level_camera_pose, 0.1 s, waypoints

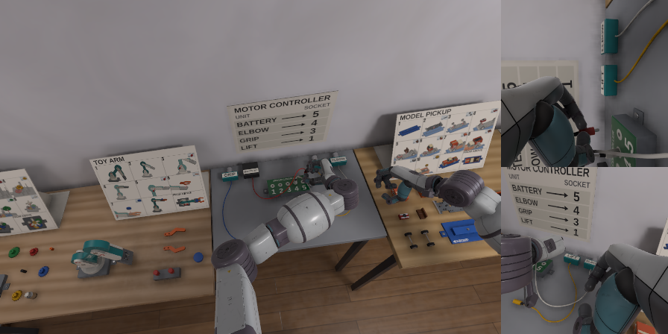R 403 899 455, -45 89 -8, -20 -1 98, 11, tips 24 36 133, 26 81 135, 9 55 93. L 152 980 606, -75 57 34, -36 9 -93, 0, tips 25 -43 133, 27 -69 136, 9 -56 79. Base. Camera 1077, -7 83 55, 100 8 0
R601725364455589492480499598011t500500500i500500500m500500500 L538745401425557534464509407000t500500500i500500500m500500500 B500500500

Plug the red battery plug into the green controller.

R601725364456590491480500598012i500501500 L537750399422550537461507408000t500496499i501504498
